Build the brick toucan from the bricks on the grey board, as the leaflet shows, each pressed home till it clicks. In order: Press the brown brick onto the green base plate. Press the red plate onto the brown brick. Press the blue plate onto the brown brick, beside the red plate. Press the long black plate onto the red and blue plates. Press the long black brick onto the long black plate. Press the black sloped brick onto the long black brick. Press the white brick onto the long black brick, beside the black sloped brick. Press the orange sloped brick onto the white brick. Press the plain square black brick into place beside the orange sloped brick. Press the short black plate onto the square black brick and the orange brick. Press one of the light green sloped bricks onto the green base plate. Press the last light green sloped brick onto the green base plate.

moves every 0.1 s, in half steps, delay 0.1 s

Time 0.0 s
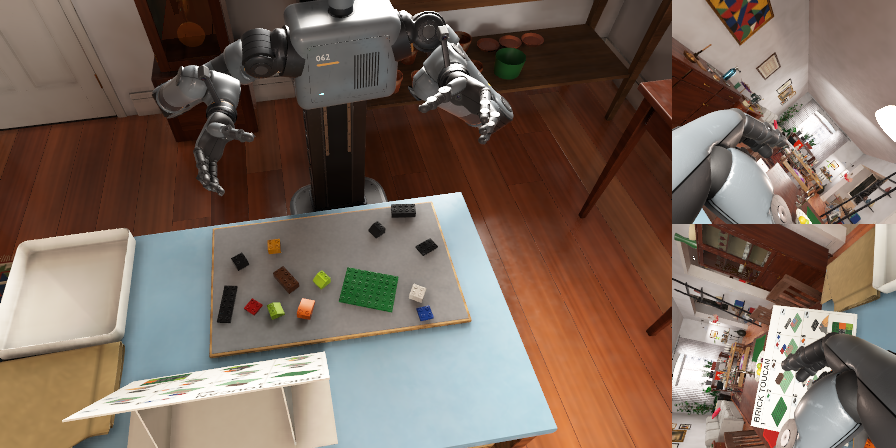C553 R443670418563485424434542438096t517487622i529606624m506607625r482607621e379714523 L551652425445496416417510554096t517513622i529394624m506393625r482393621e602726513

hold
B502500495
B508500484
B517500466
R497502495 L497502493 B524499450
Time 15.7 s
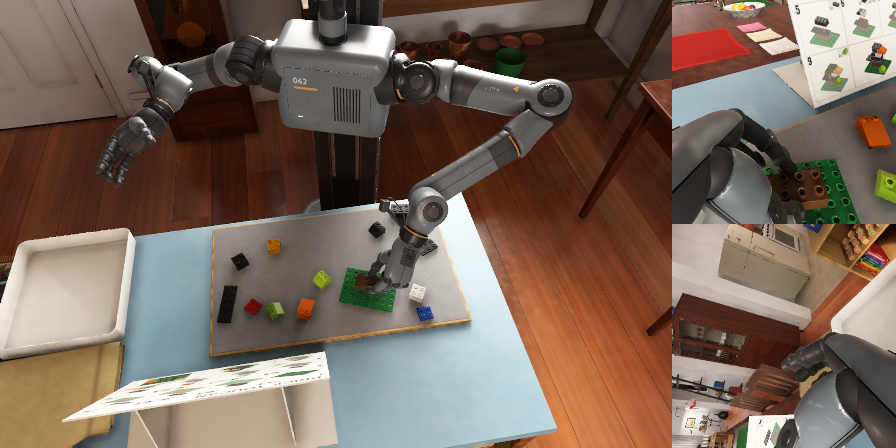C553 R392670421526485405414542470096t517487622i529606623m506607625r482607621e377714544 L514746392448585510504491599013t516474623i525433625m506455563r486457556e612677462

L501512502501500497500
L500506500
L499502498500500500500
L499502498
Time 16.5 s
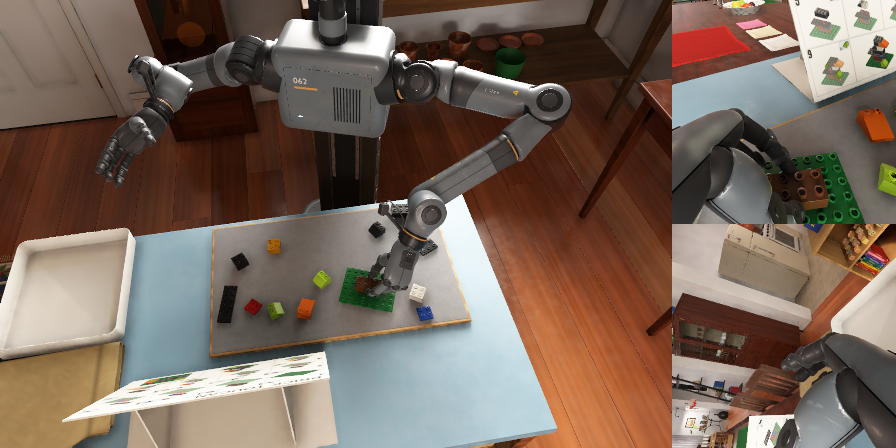C553 R392670421526485405414542470096t517487622i529606623m506607625r482607621e377714544 L514749392448585510504490599013t516474623i525433625m506455563r486457556e612679461

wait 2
L500506500t505479494i498522492m500500501
L500510500t506468488i497532486
L500514500t506466487i497533485
L500520500t506465486i497534484
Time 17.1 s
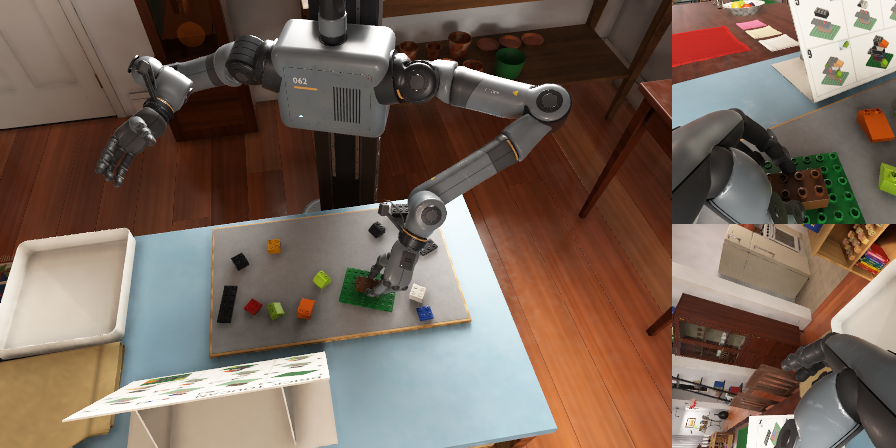C553 R392670422526485405414542470096t517487622i529606623m506607625r482607621e377714544 L514749392448585510504491599013t517474623i525433624m506455564r486457556e612680461

L500524500
L500528500t504466486
L502526499
hold
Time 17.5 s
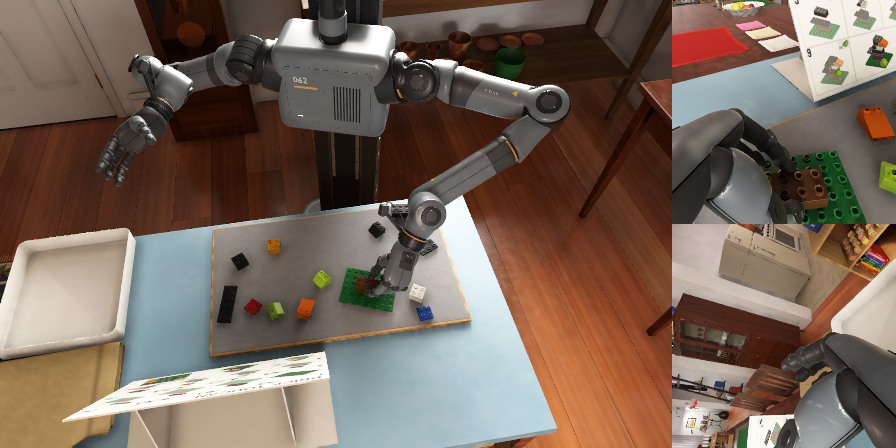C553 R392669422526485405414542470096t517487622i529606623m506607625r482607621e377714544 L514750392448585509504491600012t516474623i525434624m506455564r486457556e612681461

hold
L502512499t502482495i498518494
L502504499t501500500i500501500
L500502500t500501500i500499500
L500502500t500501500i500498500
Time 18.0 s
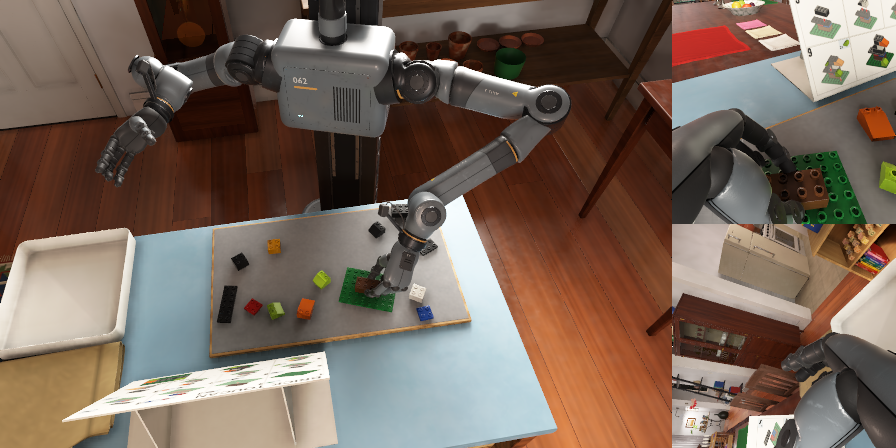C553 R392670422526485405414542470096t517487622i529606623m506607625r482607621e377714544 L514750392448585510504491599014t516475623i525433624m506455564r486457556e612680461

L500494500t500501500i500498500
L500482500t500502500i500498500
L498476501t501507500i501493500m500501504r500501504
L500478500i501494500m500501507r500502506
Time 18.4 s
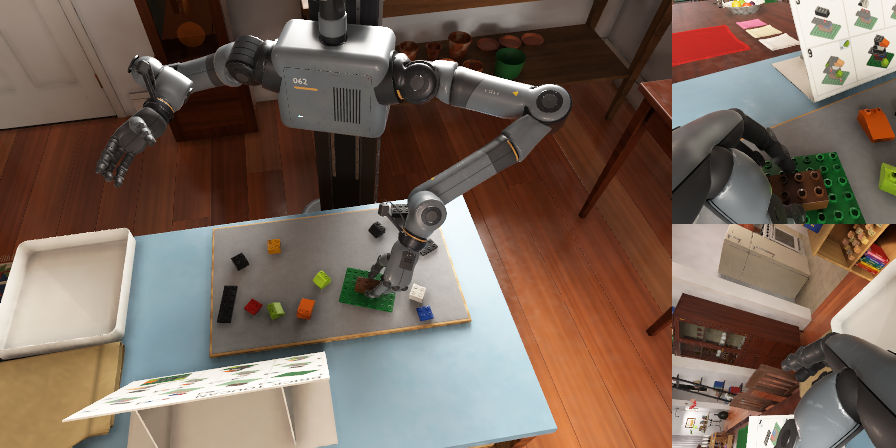C553 R392670421526485405414542470096t517487622i529606623m506607625r482607621e377714544 L514748392448585510504490599017t516477623i526430625m506455564r486457556e612679461

L500486500m500501507r500503507
Lm500500506r500501506
Lm500500504
Lm500500503r500500503
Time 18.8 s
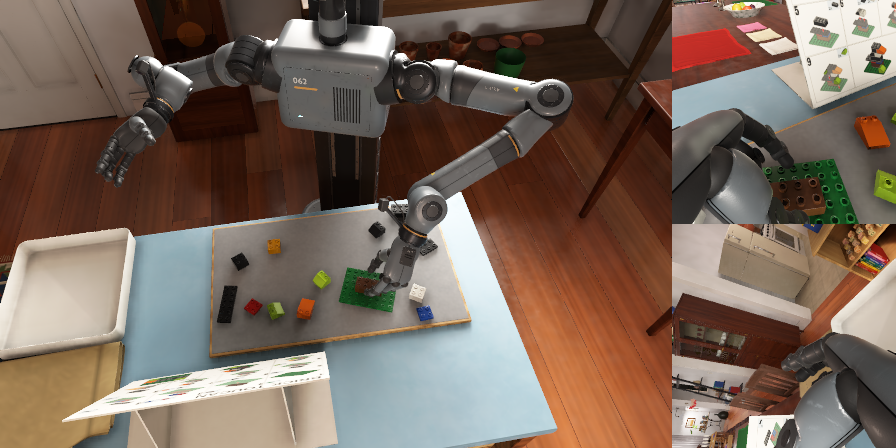C553 R392670421526485405414542470096t517487622i529606623m506607625r482607621e377714544 L514745392448585510504490599026t517483623i526424625m506457571r487460564e612677462

hold
Lt500503501i500496501
Lt500512502i501486502
Lt500522501i502477501
Lt500524498i502477498
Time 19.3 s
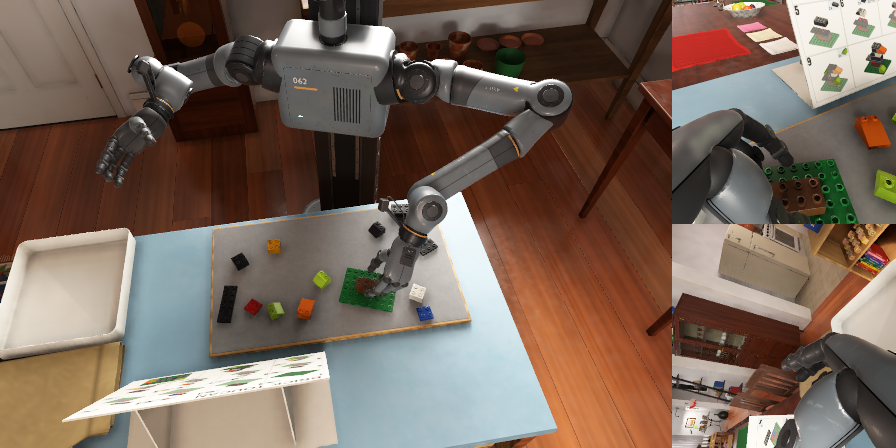C553 R392670421526485405414542470096t517487622i529606623m506607625r482607621e377714544 L514745392448585510504490599033t517487624i527419626m506457574r487460567e612677462

Lt501518497i502485497
Li501493498
Lt500504499
hold
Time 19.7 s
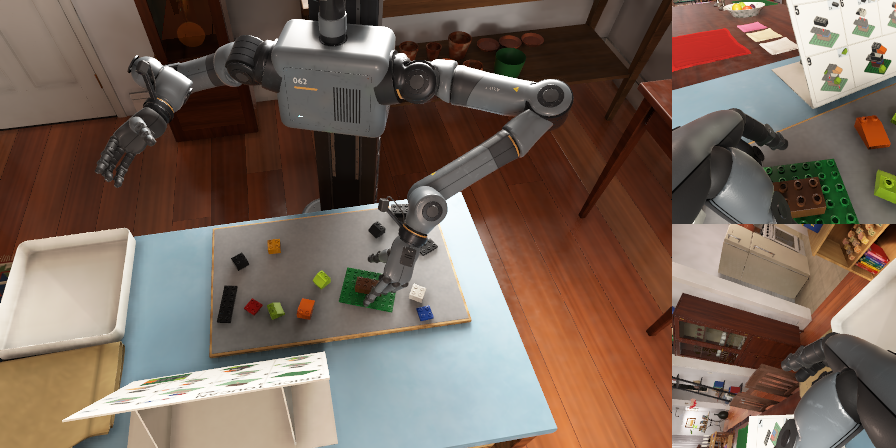C553 R392670421526485405414542470096t517487622i529606623m506607625r482607621e377714544 L514745392448585510504490599068t517512622i529397624m506457574r487460567e612677462

Lt500496501i500503501
L493498499500502500500t500490502i499509501
L484494499499504498500t500486502i499512501
L469490495500506496500t500488501i499512500
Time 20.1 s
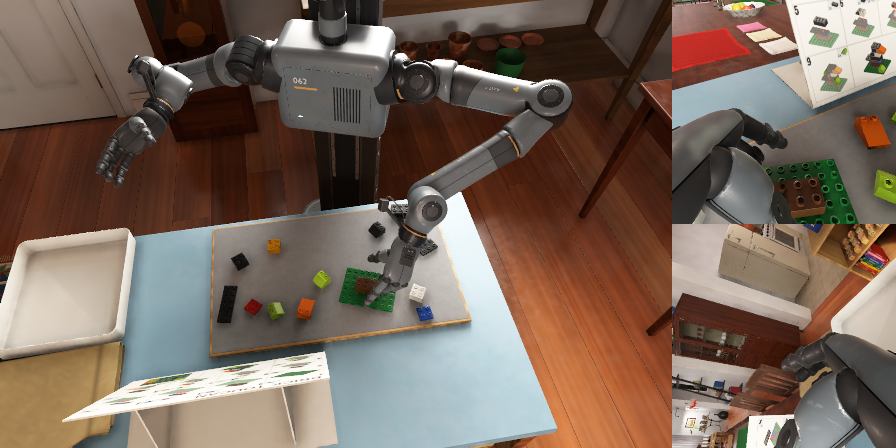C553 R392670421526485405414542470096t517487622i529606623m506607625r482607621e377714544 L513745392448585511504490599065t517510623i529399625m506457574r487460567e612677462

L455488494499508494500i499511493
L443484491497510495500i499511488
L436484490497512493500i500511485
L426484488498514490500t500499496i500508490e454524435
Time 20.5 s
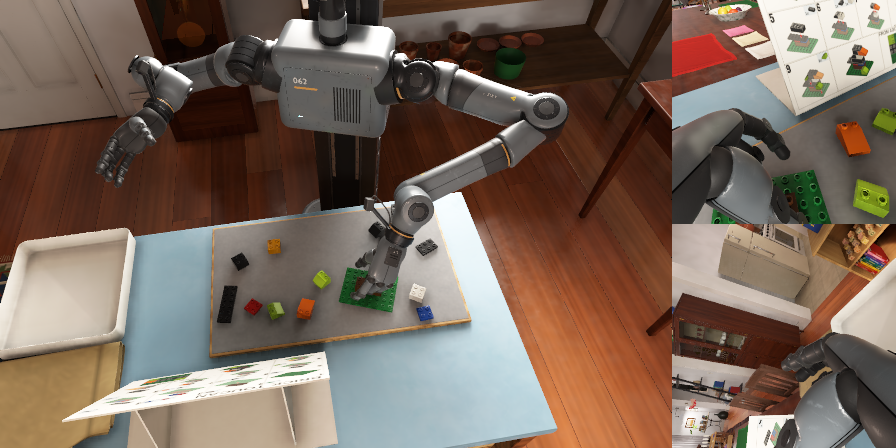C553 R392670421526485405414542470096t517487622i529606623m506607625r482607621e377714544 L505743391452587513510491599043t517496626i527416619m506457574r487460567e608682455

L419488487498516490500t500494491i500504495e446524432
L412490486496516491500t500489484i500502499
L408496488496518491500t500490486
L406498487495518489500t500495497i500503499
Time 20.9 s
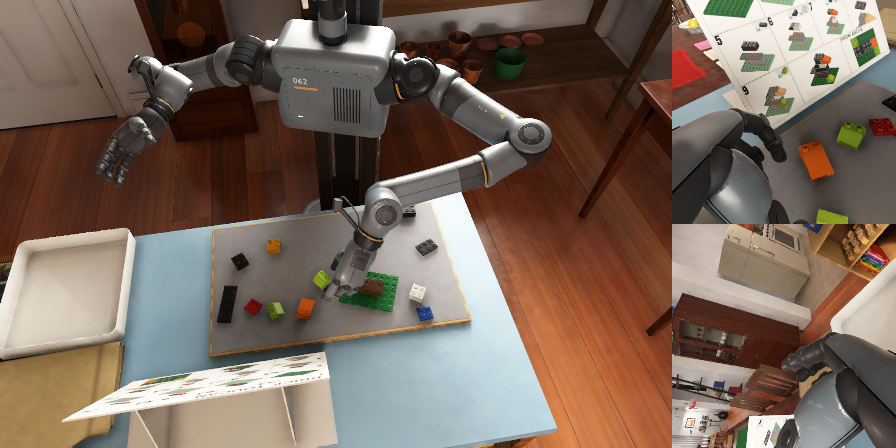C553 R392670421526485405414542470096t517487622i529606623m506607625r482607621e377714544 L488740388460590516520492598033t517490616i527424609m506457574r487460567e597689440

L406500487493518490500t500495504i499508498m500500498r500500498
L410504487494518492500t500498498i500499500m500500501r500500499
L417508488494516492500t500497497i500502500m500500499e422504459
L424514489495514494500t500505497i501496501m500500501r500500501
